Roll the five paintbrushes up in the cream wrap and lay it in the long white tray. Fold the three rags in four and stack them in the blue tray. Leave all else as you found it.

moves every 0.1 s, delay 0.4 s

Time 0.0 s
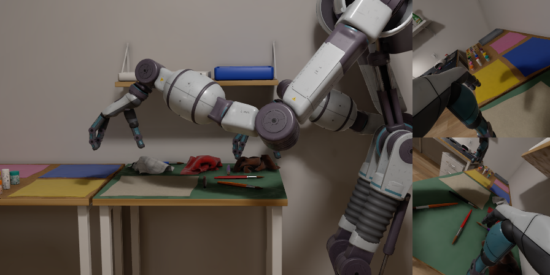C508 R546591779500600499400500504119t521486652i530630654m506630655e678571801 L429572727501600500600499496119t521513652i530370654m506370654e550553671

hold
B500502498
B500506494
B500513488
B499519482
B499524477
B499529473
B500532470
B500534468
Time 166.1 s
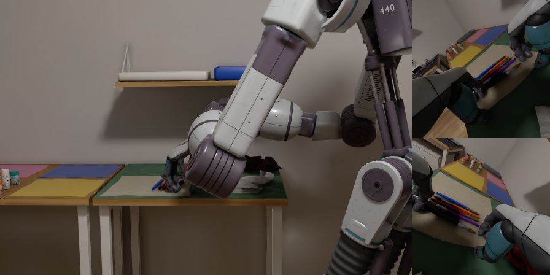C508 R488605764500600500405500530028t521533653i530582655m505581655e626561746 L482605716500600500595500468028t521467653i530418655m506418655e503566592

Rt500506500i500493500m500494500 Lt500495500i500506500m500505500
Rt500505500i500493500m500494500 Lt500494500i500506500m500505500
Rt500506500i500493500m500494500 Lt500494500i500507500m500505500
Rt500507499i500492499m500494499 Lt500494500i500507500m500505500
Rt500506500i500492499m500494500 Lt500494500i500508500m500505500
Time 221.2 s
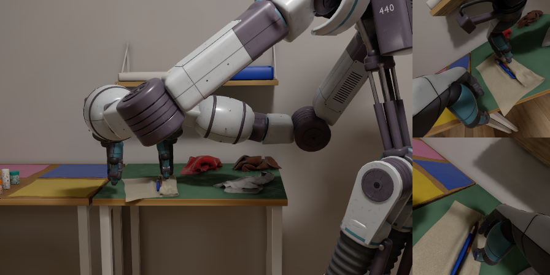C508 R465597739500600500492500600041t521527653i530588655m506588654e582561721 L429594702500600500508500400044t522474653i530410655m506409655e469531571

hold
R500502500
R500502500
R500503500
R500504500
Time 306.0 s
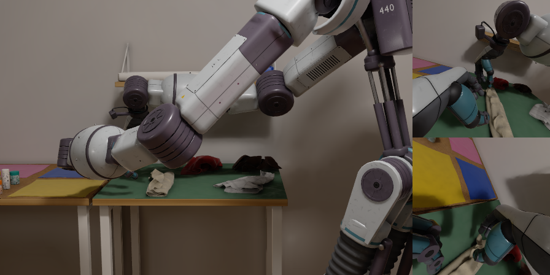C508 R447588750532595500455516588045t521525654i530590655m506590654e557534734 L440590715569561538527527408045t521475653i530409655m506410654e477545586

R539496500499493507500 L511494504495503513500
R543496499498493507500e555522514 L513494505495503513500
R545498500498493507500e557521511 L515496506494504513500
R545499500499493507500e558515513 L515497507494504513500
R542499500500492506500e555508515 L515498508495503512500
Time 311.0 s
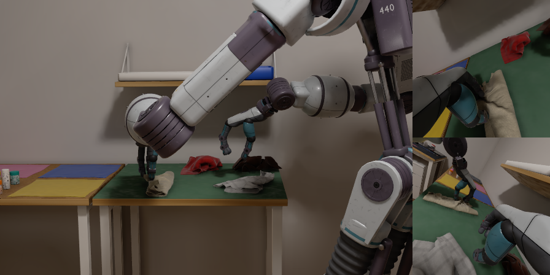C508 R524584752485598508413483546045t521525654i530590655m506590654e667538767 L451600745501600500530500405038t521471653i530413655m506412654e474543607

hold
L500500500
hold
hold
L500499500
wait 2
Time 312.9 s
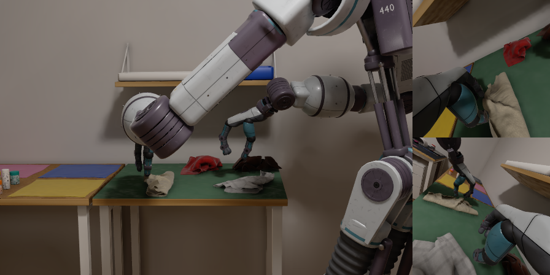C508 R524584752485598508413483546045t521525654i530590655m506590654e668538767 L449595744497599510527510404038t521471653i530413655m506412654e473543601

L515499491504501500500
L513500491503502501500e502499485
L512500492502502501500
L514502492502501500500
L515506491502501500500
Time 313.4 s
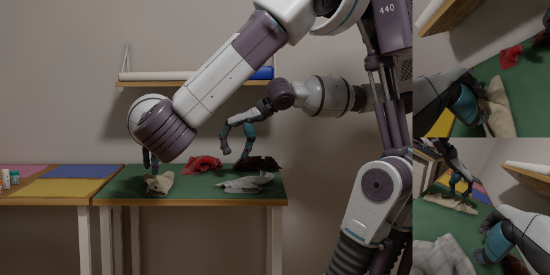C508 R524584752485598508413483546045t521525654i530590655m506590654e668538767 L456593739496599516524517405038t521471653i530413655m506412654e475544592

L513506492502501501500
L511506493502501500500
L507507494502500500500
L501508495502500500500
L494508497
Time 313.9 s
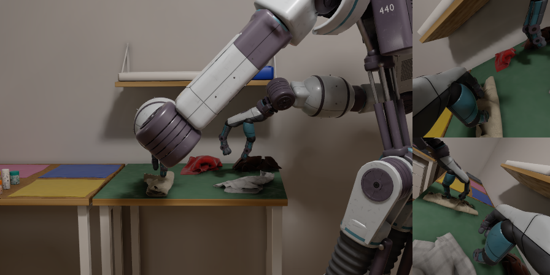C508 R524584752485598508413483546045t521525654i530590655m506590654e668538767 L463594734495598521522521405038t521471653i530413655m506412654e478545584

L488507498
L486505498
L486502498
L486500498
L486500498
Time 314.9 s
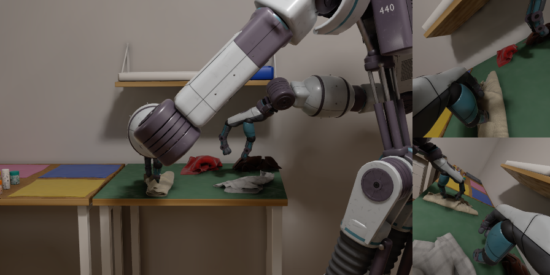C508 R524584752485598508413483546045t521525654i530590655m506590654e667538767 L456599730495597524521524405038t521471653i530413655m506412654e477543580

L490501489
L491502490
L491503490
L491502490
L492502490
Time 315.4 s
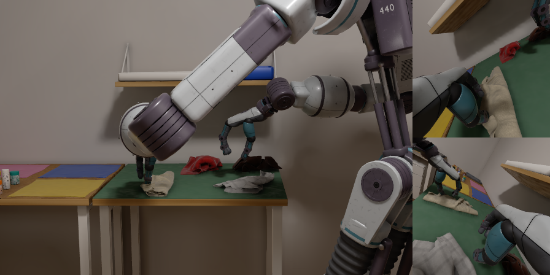C508 R524584752485598508413483546045t521525654i530590655m506590654e668538767 L450599726495597524521524405038t521471653i530413655m506412654e475540576

L494502492
L496501494
L498500497
hold
hold
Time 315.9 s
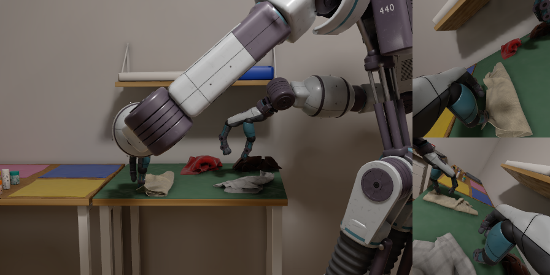C508 R524584752485598508413483546045t521525654i530590655m506590654e668538767 L446601720495597524521524405038t521471653i530413655m506412654e473536572

L500494501499498500500t500504500i500496500m500497500
L500488502498495500500t500507500i500493500m500493500
L501483503498492500500t500510500i500490500m500490500
L502483504497490499500t500511500i500489500m500489500
L502486505497488499500t500512500i500489500m500489500
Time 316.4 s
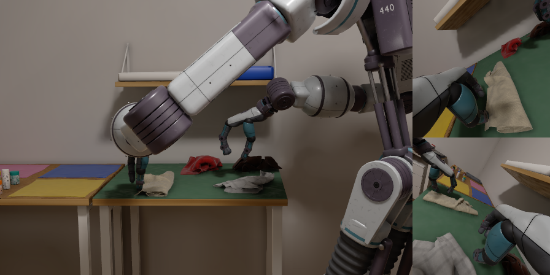C508 R524584752485598508413483546045t521525654i530590655m506590654e668538767 L445601719495597523521524405038t521471653i530413655m506412654e473535571

L502491506498487499500t500512500i500489500m500489500
L503495506498487498500t500512500i500489500m500489500
L505496508498486498500t500512500i500489500m500488500
L506496509498486499500t500512500i500489500m500488500
L507497509497486499500t500511500i500489500m500489500e510516520
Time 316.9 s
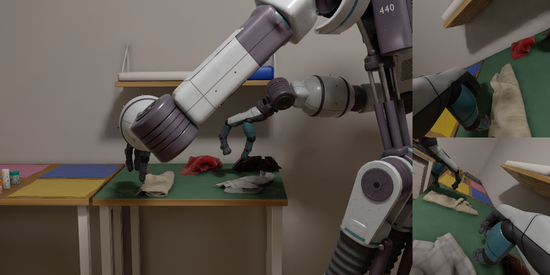C508 R524584752485598508413483546045t521525654i530590655m506590654e668538767 L445593721493598518538520410068t521486653i530398655m506398654e476540574

L508497509497486499500
L508497510497487499500
L508498510498487499500
L509498510498487498500
L509500510497487498500
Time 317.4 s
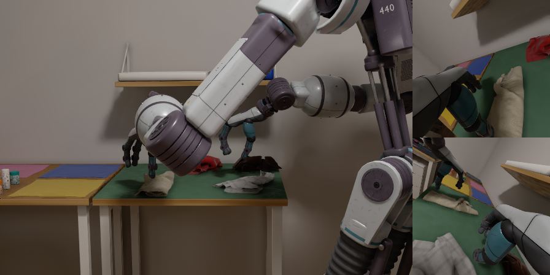C508 R524584752485598508413483546045t521525654i530590655m506590654e667538767 L448590725492599512561514422104t521504653i530380655m506380654e483550582

L508499511497486499500
R500500500 L507500510497486499500
L507501509498487498500
L506501509499487498500
L506502509499486499500
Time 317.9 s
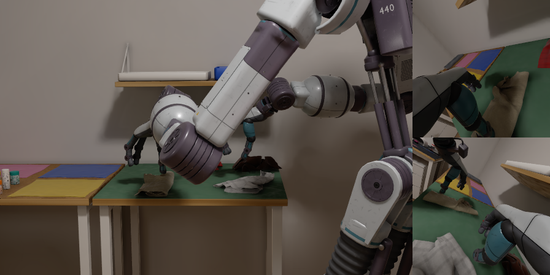C508 R524584752485598508413483546045t521525654i530590655m506590654e667538767 L453589730493600506579509440108t521506653i530378655m506378654e490557595

L506503509498486499500e510505525
L506504509499487498500
L505505509499487498500
L505507508499487498500
L505507508499487499500
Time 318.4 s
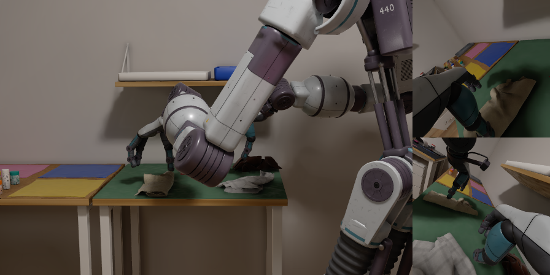C508 R524584751485598508413483546045t521525654i530590655m506590654e667538767 L457590734496600503593505463108t521506653i530378655m506378654e497563609

L505507508499488499500
L504506506499490499500
L502503504499493499500
L501501503
L500501501500499500500
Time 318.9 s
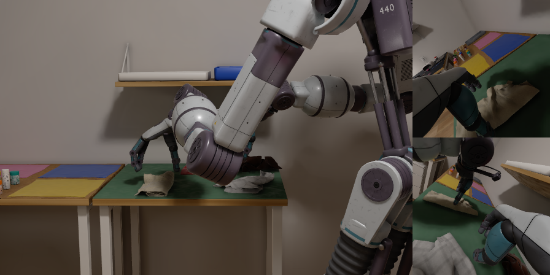C508 R524584752485598508413483546045t521525654i530590655m506590654e667538767 L460593739499600500599501487108t521506653i530378655m506378654e504565622

hold
hold
L501501499t500498500i500501500m500502500
L501503498t500495500i500504500m500505500
L502505498t500492500i500508500m500509500
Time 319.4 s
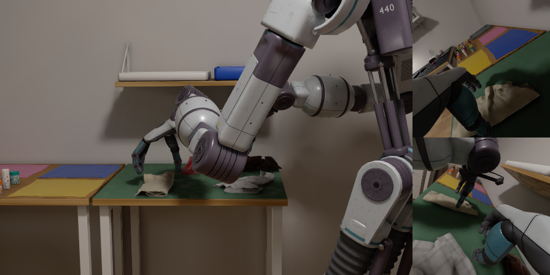C508 R524584752485598508413483546045t521525654i530590655m506590654e667538767 L460594740500600500600500496108t521506653i530378655m506378654e507566628

L502506498t500495500i500510500m500505500
L503507498t500496500i500504500m500505500
L503507498t500496500i500504500m500504500
L502506499i500501500m500502500
L501504499t500499500i500500499m500501500
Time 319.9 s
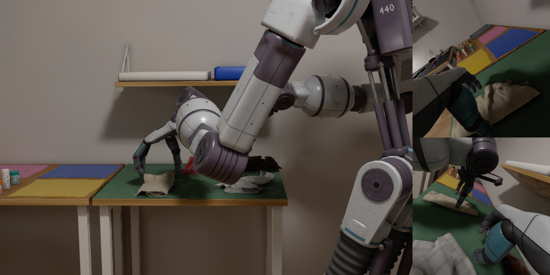C508 R524584752485598508413483546045t521525654i530590655m506590654e668538767 L461596740500600500600500496095t521500653i530384655m506385654e508566627

L500502500t500499500i500499500m500501500
Lt500493500i500504500m500503500
Lt500499500i500501500m500501500
Lt500497500i500503500m500501500
Lt500503500i500499500m500499500
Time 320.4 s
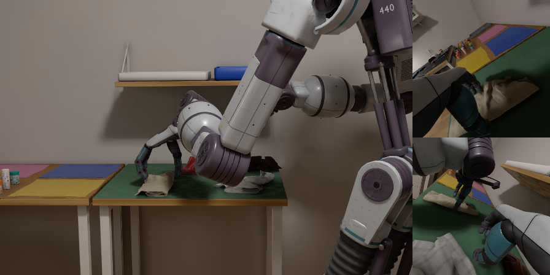C508 R524584752485598508413483546045t521525654i530590655m506590654e668538767 L462599739500600500600500496087t521496653i530388654m506388654e509567626

L500502500e498499498
L500504500e498500497
L500505500e500501498
L500506500500500501500e501501498
L500505500
L500506499
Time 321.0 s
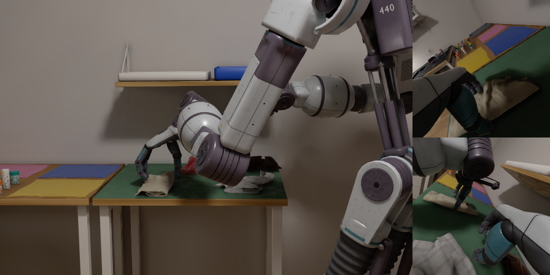C508 R524583752485598508413483546045t521525654i530590655m506590654e667538767 L462600739500600500600500496084t521494653i530390655m506389654e509567626

L500506500
L500505500
L500505500501499500500
L500505500
L500502500500500500500
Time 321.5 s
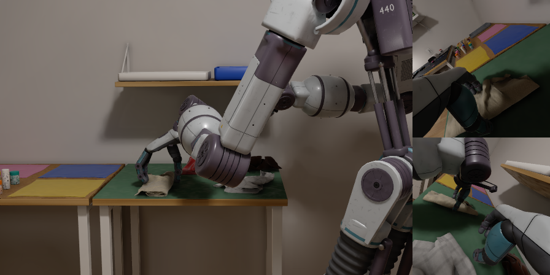C508 R524584752485598508413483546045t521525654i530590655m506590654e667538767 L462603739499600500600501496084t521495653i530390655m506389654e509568625

L500500500
hold
hold
Lt500497500i500503500m500504500
Lt500496500i500505500m500505500
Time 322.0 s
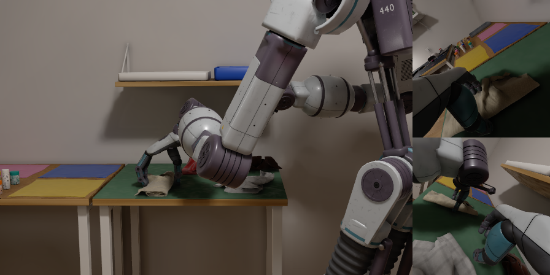C508 R524584752485598508413483546045t521525654i530590655m506590654e667538767 L462605739499600500600501496084t521495653i530390655m506389654e510568625

L500501500t500496500m500505500
Lt500496500i500505500m500505500
Lt500496500i500505500m500505500
Lt500496500i500505500m500505500
Lt500496500i500505500m500505500
Lt500496500i500505500m500505500
Lt500496500i500505500m500505500
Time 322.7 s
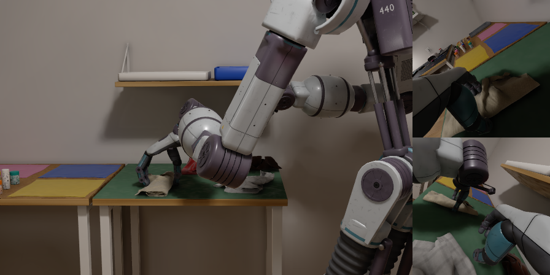C508 R524584752485598508413483546045t521525654i530590655m506590654e667538767 L462605739499600500600501496075t521491653i530395655m506395654e510568625

Lt500496500i500505500m500505500
Lt500496500i500505500m500505500
Lt500495500i500505500m500505500
Lt500495500i500505500m500505500
Lt500495500i500506500m500505500
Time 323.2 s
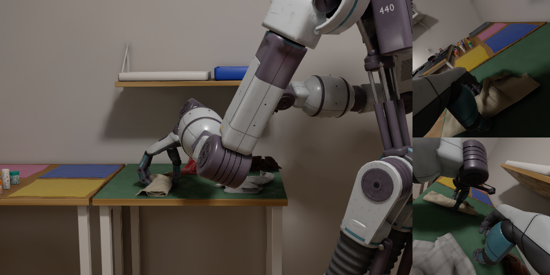C508 R524584752485598508413483546045t521525654i530590655m506590654e667538767 L462605739499600500600501496063t521486653i530402655m506402655e510568625

Lt500495500i500506500m500505500
Lt500495500i500506500m500505500
Lt500494500i500506500m500506500
Lt500499500i500507500m500506500
Li500503499m500507499
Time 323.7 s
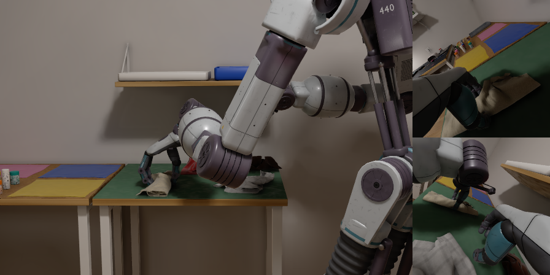C508 R524584752485598508413483546045t521525654i530590655m506590654e667538767 L462605739499600500600501496051t521481653i529409655m506409655e510568625

Lm500506499
Lm500506500
Lm500505500
Lm500505500
Lm500506499
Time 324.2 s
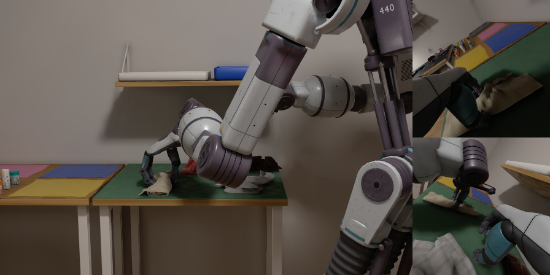C508 R524584752485598508413483546045t521525654i530590655m506590654e668538767 L462605739499600500600501496042t521479654i529416655m506416655e510568625

Lm500507499
hold
Lm500506499
Lt500492499i500501500m500502499
Lt500485498i500506499m500504498
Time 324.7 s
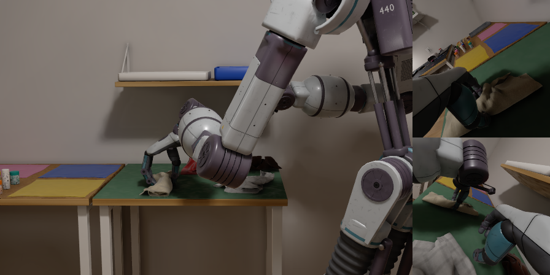C508 R524584752485598508413483546045t521525654i530590655m506590654e667538767 L462605739499600500600501496042t521481654i530414654m506422655e510568625

Lt501478497i500510498m500506497
Lt501478497i500510498m501508497
Lt500486498i500505499
Lt500492499i500504500m500506499
Li500503500m500506499
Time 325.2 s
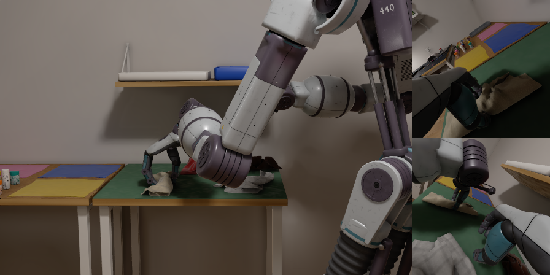C508 R524584752485598508413483546045t521525654i530590655m506590654e667538767 L462605739499600500600501496039t522479653i530416654m505423655e510568625

L500503500t500492498i500504499m500507498
Lt500489498i500506499m501508498
Lt500491498i500504499
Lt499496500i500501501m500506499
Lt499497500i500500501
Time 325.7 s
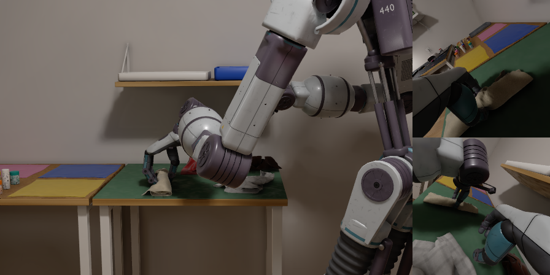C508 R524584751485598508413483546045t521525654i530590655m506590654e668538767 L462604739499600500600501496019t523465652i530424653m506429654e510568625

hold
Lt500495499i500501500m500506499
Lt500494499
hold
Lt500493499i500502500m501506498
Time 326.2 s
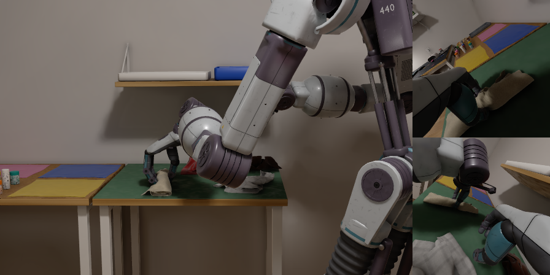C508 R524584751485598508413483546045t521525654i530590655m506590654e668538767 L462604739499600500600501496018t522467653i530426654m506430655e510568625

hold
hold
Lm500506498
Li500502499
hold
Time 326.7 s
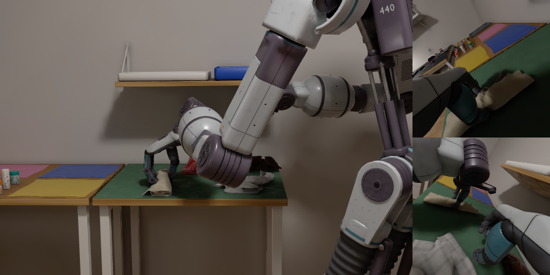C508 R524584751485598508413483546045t521525654i530590655m506590654e668538767 L462604739499600500600501496018t522467653i530426654m505431655e510568625

hold
Lm501506498
hold
hold
hold
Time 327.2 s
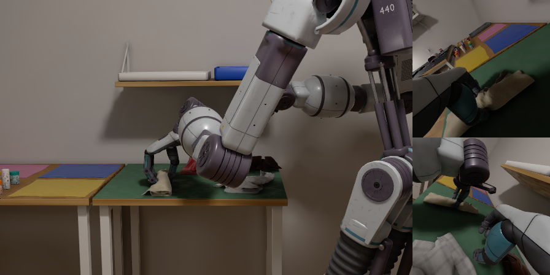C508 R524584751485598508413483546045t521525654i530590655m506590654e668538767 L462604739499600500600501496018t522467653i530427654m505432655e510568625

hold
hold
hold
hold
hold
hold
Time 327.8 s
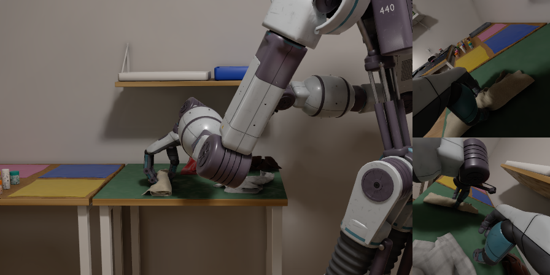C508 R524583751485598508413483546045t521525654i530590655m506590654e667538767 L462604739499600500600501496018t522467653i530427654m506432656e510568625

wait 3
L500503500
L500501500
L500499500500500499500
L500496500
L500493500t500492499i500502500m500506498
L500491500t500491498i500503499m500506498
L500492499t500490498i500504499
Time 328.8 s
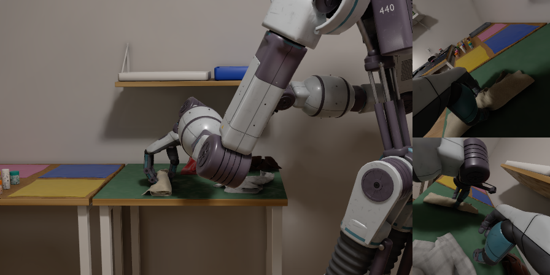C508 R524584751485598508413483546045t521525654i530590655m506590654e668538767 L462604739500600500600500496017t522467653i530427654m506432656e509568625

L500492499t500490498i500506499m500506498
L500492499t500489498i500506499
L500493499t500488497i500507498m501507497
L500495499t500486497i500508498m501508497
L500497499t500485496i500509497
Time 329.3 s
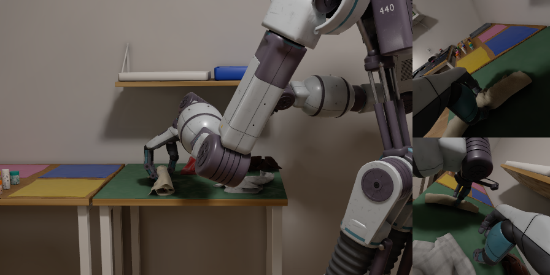C508 R524583752485598508413482546045t521525654i530590655m506590654e667538767 L462600739500600500600500496014t523465653i530427654m506434655e509568625

L500498499t500484496
Lt500483496i500510497m501509496
Lt500482496
Lt501481495i499511496m501510495
Lt501480495i499512496
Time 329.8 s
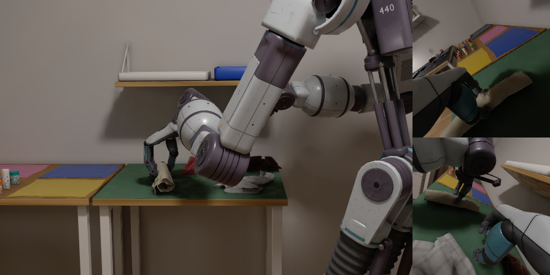C508 R524583752485598508413483546045t521525654i530590655m506590654e667538767 L462597738500600500600500496012t523464653i530428654m506435656e508567625

Lm501511495
hold
hold
Lm500511495
hold
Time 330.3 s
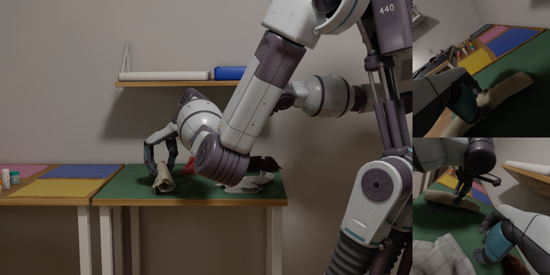C508 R524583752485598508413483546045t521525654i530590655m506590654e667538767 L462596738500600500600500496012t523464653i530428655m506435656e508567625

hold
hold
Lt501479494
hold
hold
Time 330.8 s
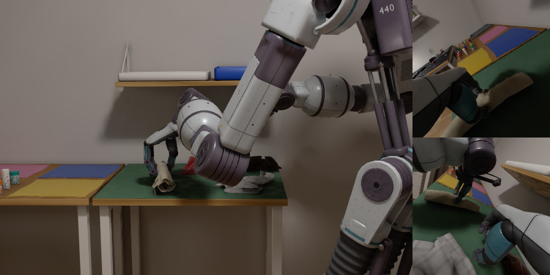C508 R524583752485598508413483546045t521525654i530590655m506590654e667538767 L462597738500600500600500496012t523464654i530428655m505435656e508567625

hold
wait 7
L500493499500501500500
L500485499500503500500e492496498
L499476498500505500500e488494497
L499472496499506500500e488494497
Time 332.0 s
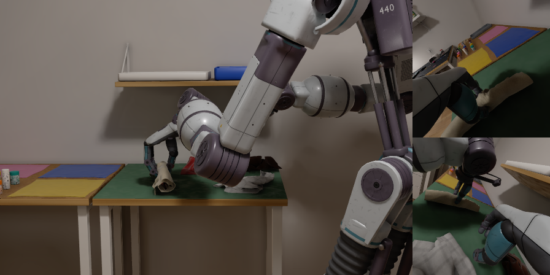C508 R524584752485598508413483546045t521525654i530590655m506590654e667538767 L462597738500600500600500496012t523464654i530428655m505435656e508567625

L499471497500506500500e488494497
L499472498500507500500
L499475498500510500500
L500479498500512500500
L500481498500512499500
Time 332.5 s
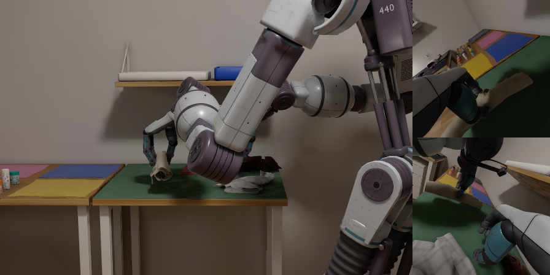C508 R524584752485598508413483546045t521525654i530590655m506590654e667538767 L462586737500600500599500488012t523464654i530428655m505435656e504565624

L499482498500512499500
L499483498500512500500
L499484498500512500500
L500485499500513500500
L500486499500513500500
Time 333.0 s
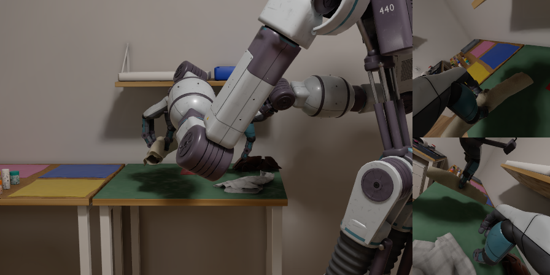C508 R524584752485598508413483546045t521525654i530590655m506590654e668538767 L461574736500600500595500469011t523464654i530428655m505435657e498562621

L500487498500512499500
L500487498500512499500e487491491
L500487499500512500500e486490490
L499487499500512500500
L499488499500512499500
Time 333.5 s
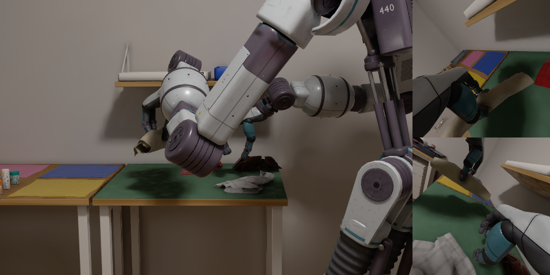C508 R524584752485598508413483546045t521525654i530590655m506590654e668538767 L461565735499600500585500447011t523464654i530428655m505435657e491558616

L500487499501512499500
L500486499501512500500
L500485499500512500500
L500485499500513500500
L499485500500513500500
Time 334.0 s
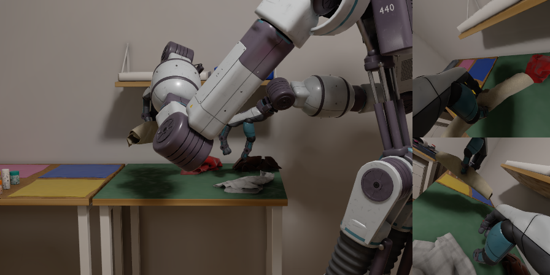C508 R524584752485598508413483546045t521525654i530590655m506590654e668538767 L461559735500600499570500429011t523464654i530428655m505435657e485553612

L499484500500512499500
L500482500500512499500i500512496
L500480500500512500500
L499478500500512500500
L499475501500512499500
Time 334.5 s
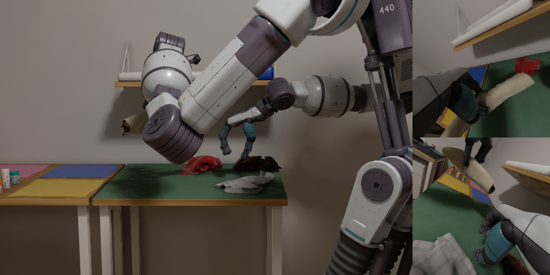C508 R524584752485598508413483546045t521525654i530590655m506590654e668538767 L461551734499600500552500414011t523463654i530429655m505435657e479548610

L500474502500512499500
L500472503500512500500
L499471503500512500500
L499470503500512499500
L500470504500513499500
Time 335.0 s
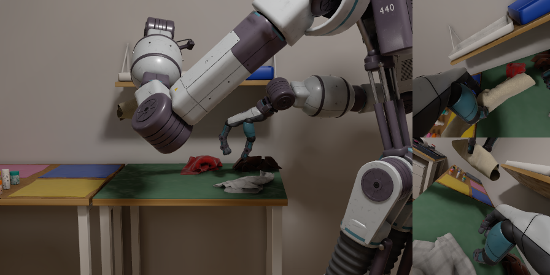C508 R524584752485598508413483546045t521525654i530590655m506590654e668538767 L460539735499600500531500405011t523464654i530429655m505435657e472542611

L500470506500513500500
L499471506500512500500
L500473506500512500500
L500475507500512499500
L500478508500510499500
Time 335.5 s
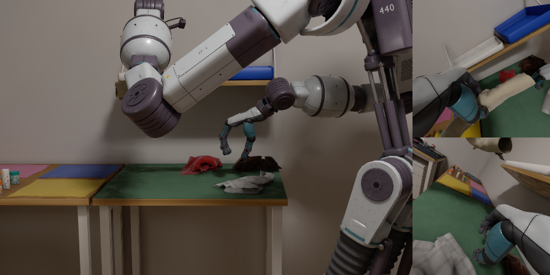C508 R524584752485598508413483546045t521525654i530590655m506590654e667538767 L460523737499600500507500400011t523464654i530429655m505435657e466533617

L500480510500507500500
L500481515500504500500
L501481521
L501482528
L501484533
